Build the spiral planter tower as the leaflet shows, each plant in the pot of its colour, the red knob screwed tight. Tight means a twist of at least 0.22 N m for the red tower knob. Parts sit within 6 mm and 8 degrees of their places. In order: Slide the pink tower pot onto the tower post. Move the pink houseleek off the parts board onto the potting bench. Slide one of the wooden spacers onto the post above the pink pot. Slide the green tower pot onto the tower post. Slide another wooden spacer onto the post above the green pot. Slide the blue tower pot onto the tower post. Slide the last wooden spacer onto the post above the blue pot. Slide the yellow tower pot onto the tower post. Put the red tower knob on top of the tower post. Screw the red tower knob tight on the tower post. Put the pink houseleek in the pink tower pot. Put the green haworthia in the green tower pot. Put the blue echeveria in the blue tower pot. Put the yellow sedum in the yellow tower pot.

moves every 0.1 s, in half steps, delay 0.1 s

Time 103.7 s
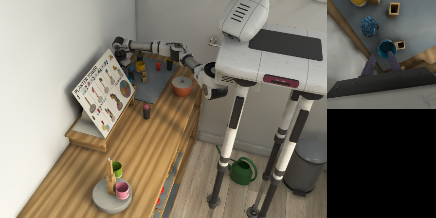C541 R454826705509599510577500436036e536762672

R500556506
R499550502
R499538502
R500522500
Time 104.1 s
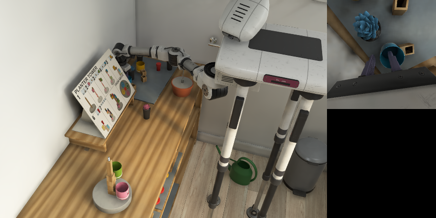C541 R454838707509599510576500435036e534768670

hold
hold
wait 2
R500500500500500500464
hold
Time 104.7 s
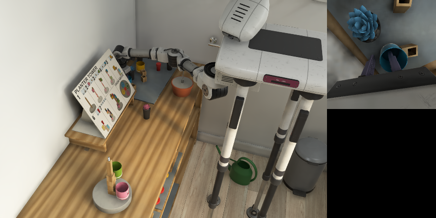C541 R454841707509599510576500435036e533770670

hold
hold
hold
hold
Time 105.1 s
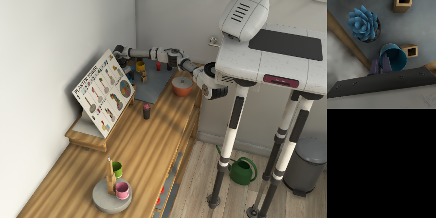C541 R454841707509599510576500435006e533770670

R500488500
R501464498
R505438497
R515420492
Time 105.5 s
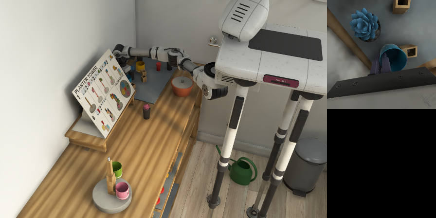C541 R454838707509599510576500435006e534768671

R528412483
R538406472498498499500
R543404463498496499500
R543406454498494499500
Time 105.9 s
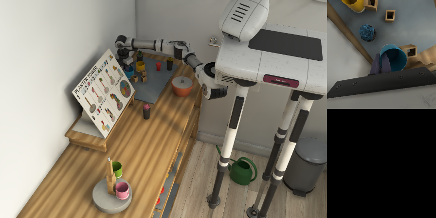C541 R460820704509599511576500435006e543758675

R539410447500494500500
R536412438498494499500
R531416430498494499500e534462504
R525422424499494498500e530460499
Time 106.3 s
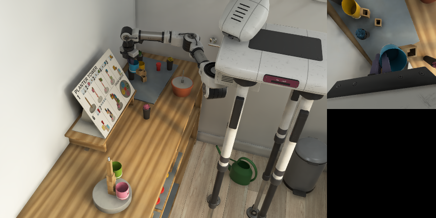C541 R468801693508599511579501439006e554748678

R519428416499492498500e519440491
R513434408498492499500e512436487
R509442402498494499500
R501450398498494499500
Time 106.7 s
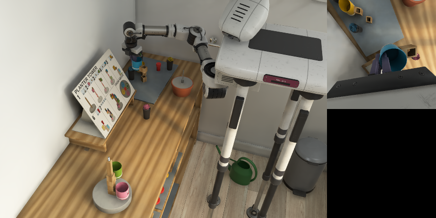C541 R473785677508599512582501443006e559736677

R494456396498494499500
R489462392498492499500
R483470390498492499500
R478476391500494500500
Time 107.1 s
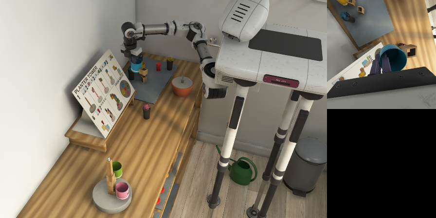C541 R473776655507599512585500447006e556729674

R474482392500494500500
R470486391498492499500e436490470
R466492392498492499500e431494467
R463494393498494499500e428494462
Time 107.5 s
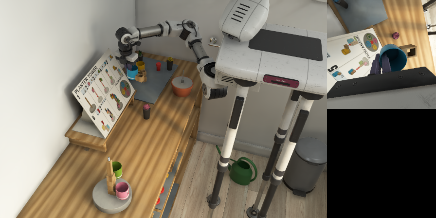C541 R469772632507599513587500451006e544725668

R461496394500494500500
R461498394499494502500
R461498394499494502500
R463498395500492500500
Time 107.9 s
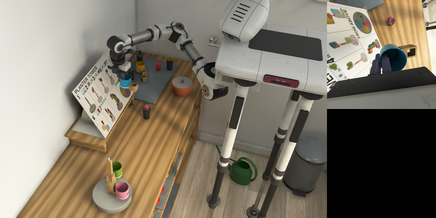C541 R462771610506599513589500455006e529723658

R466496392500492500500
R470496391499494502500
R477492391499494502500e442500430
R485490389500492500500
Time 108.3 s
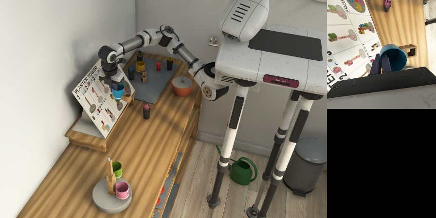C541 R455770587506599513591500460006e515722644

R494490389500492500500
R500488389500494500500
R504486389498494501500
R509488388498492501500
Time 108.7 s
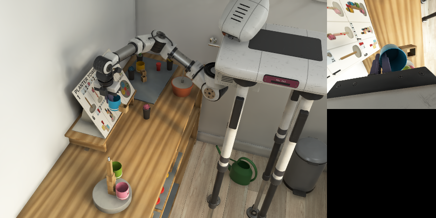C541 R454768564505599514593500464006e505721628

R511492388500492500500
R511494388500494500500
R511496388500494500500e488480407
R511500388500494500500e500472404
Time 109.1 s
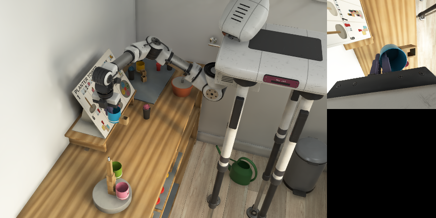C541 R457766540504599514595500469006e500720610

R509500388499496502500e501478398
R507504387e502490396
R504508389e503502392
R504512389e502518390
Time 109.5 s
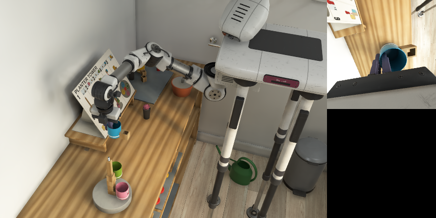C541 R459766517504599514596500472006e500716588

R502514390e502532388
R499516393e509538388
R496516409
R497512432
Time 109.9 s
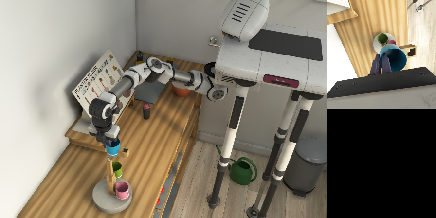C541 R460769494504599514596500472006e502722565

R497508461
R498504485
hold
hold
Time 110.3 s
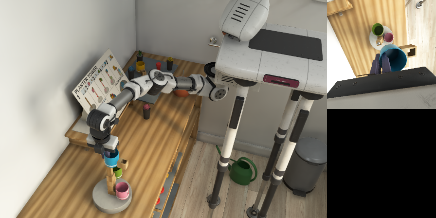C541 R460771484504599513596500472006e504726553

hold
hold
R481500515
R460500530500498500500
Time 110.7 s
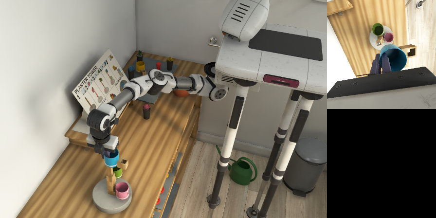C541 R460771484504599513596500472006e504726553

R446500542
R445500544500498500500
R445500544
R451504539
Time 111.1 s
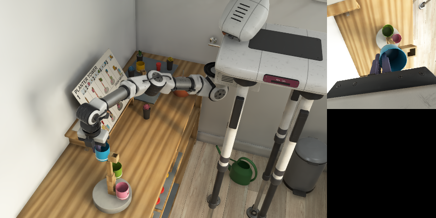C541 R449771492504599513596500473006e503728554

R467514528
R483526514502498501500
R494532505
R500534500
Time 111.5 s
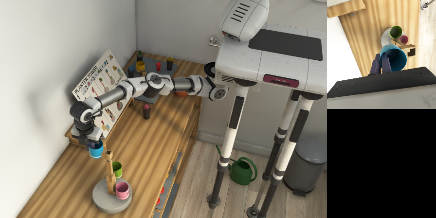C541 R443774497504599514597500474006e502731554

R500534500
R500532500498500499500
R500520500
hold
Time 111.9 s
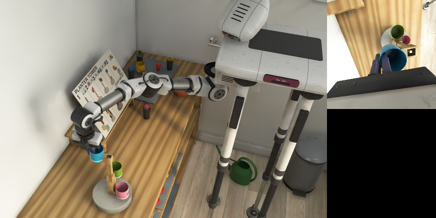C541 R443781497504599513597500474006e500733557

R500500500
hold
hold
R500518500
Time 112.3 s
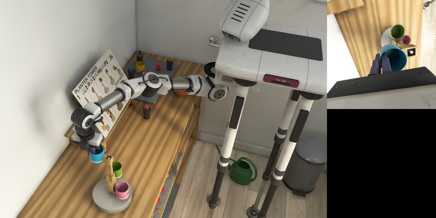C541 R443781497504599513596500474006e499733558

R500538500
R500558500
R500564500
R500564500
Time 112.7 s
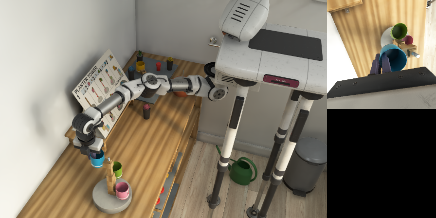C541 R443790497504599513596500474006e498736559

R500556500
R500544500
R500530500
R500514500
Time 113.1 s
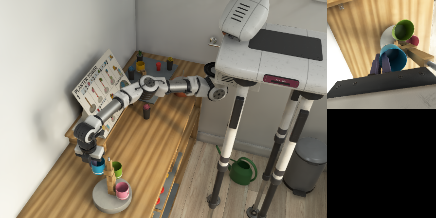C541 R443801497504599513596500474006e496740561

R500506500
hold
hold
R500502500502500501540
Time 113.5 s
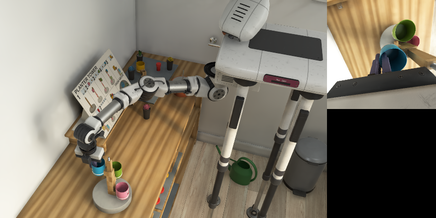C541 R443802497504599513596499474006e496741561

hold
hold
R500502500499500502500
hold
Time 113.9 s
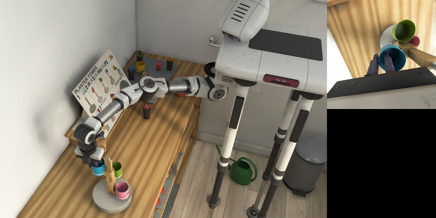C541 R443802497504599513596500474024e496741561

hold
hold
hold
R500488500
R500464500
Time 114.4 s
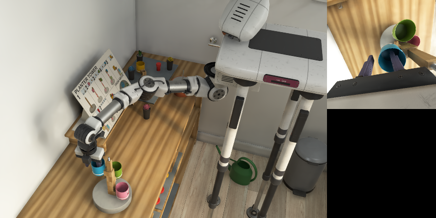C541 R443802497503599513596500474046e495741562

R499440502
R501426504
R512428522502496499500
R524438551505492497500
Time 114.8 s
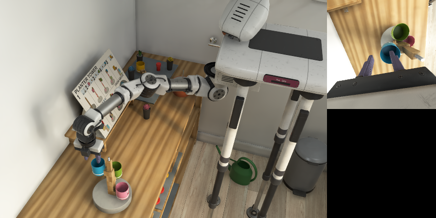C541 R443789498503599513597500474046e497736561

R534456581507490498500
R541476598507488498500
R547492606509488498500
R547502608509488497500
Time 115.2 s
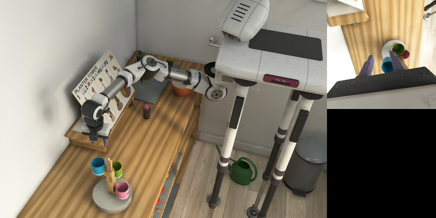C541 R450781515503598518598501482046e496725579

R547506608509488497500e513478608
R547510608507488496500e513492608
R544512609507488496500e513506608
R542512609507488498500e521504604
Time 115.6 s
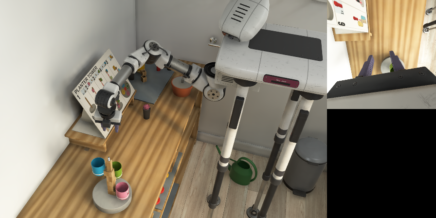C541 R459783538502597524600501490046e499719602

R542516609509488498500e529502598
R542516609509488498500e529516597
R542518609509488498500e534518596
R540520608509488498500e544508590
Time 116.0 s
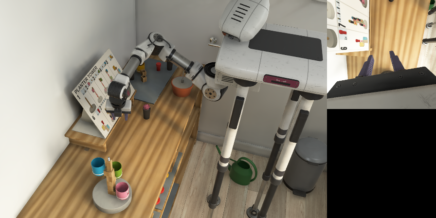C541 R467786561499595530600501499046e504721623

R539520608509488498500
R539518608509488498500
R536520609509488498500e564504580
R536522609508488500500e560532585
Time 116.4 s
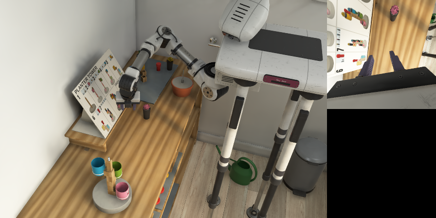C541 R474790584496593535600501508046e514721642

R534522608508488500500e564538584
R532522608508488500500e576524575
R532522608508488500500
R532524608508488500500
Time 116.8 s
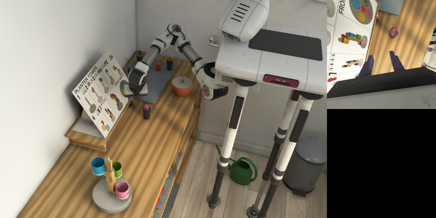C541 R480794607492591540598501517046e528727659

R530524607508488500500
R528526609508488500500
R528526609508488502500
R526526608510488503500
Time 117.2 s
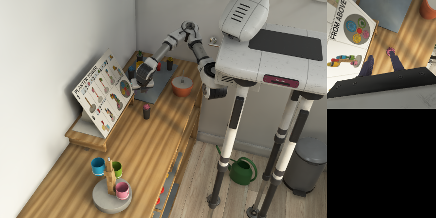C541 R486800630488589544597500526046e548728671

R523526609510488503500
R522528609508488502500
R520528608508488502500
R517528610508488502500
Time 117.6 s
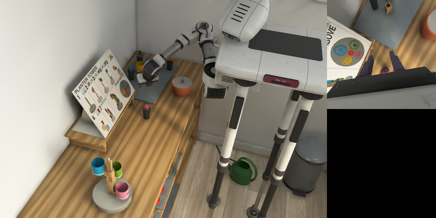C541 R490806653482586548594500534046e568731677

R515530611508488502500
R511532610507488504500
R507532609509488505500
R503532609509486505500
